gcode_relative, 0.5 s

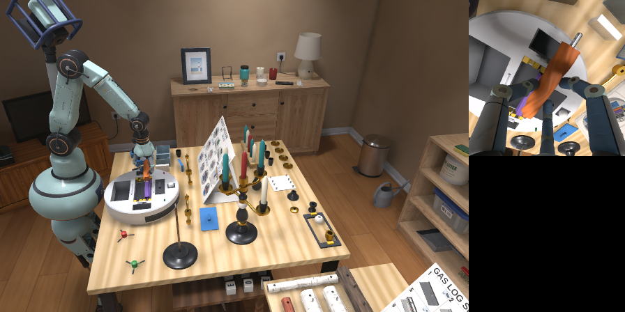R 348 -69 137, 1 1 -100, 100 3 1, 40, tips 0 -24 147, 25 16 147, -25 16 147. Base. Camera 486 -1493 1080, 17 83 -53, 98 -19 2

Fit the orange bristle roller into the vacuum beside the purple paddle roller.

G91 G1 X-35.2 Y-69.8 Z-15.0 A-0.2 B0.2 C-1.0 S25.3
